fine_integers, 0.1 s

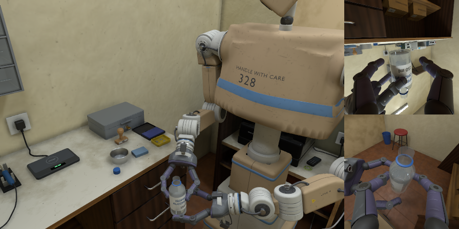R 448 -64 882, 73 47 -49, 55 -84 2, 42, tips 0 -31 145, 0 28 146. L 447 -52 846, 53 -81 -23, 84 54 5, 80, tips 0 49 146, 0 -48 146. Camera 864 320 1431, -64 -63 -44, -70 72 0
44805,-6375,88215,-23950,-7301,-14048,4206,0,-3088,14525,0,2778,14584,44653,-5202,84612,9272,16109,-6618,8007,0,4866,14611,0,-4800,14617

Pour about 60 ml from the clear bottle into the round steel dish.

45586,-8216,88575,-23956,-7290,-14039,2746,0,-330,13531,0,-1221,12790,43439,-3266,85169,9285,16107,-6612,8022,0,4857,14616,0,-4882,14644
